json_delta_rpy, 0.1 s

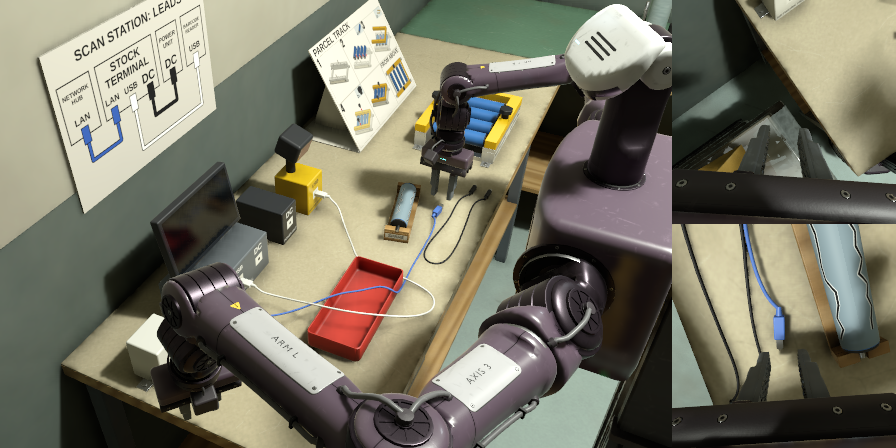R 408 -447 47, 1 1 -100, 100 -6 1, 29. L 498 388 183, 20 -16 -97, -64 -77 0, 30. Base. Camera 54 849 1015, 34 -70 -63, -90 -44 0

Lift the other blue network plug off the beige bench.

{"right": {"position": {"x": -1.1, "y": 3.5, "z": -3.5}, "rotation": {"roll": -0.2, "pitch": 0.2, "yaw": -1.5}}}
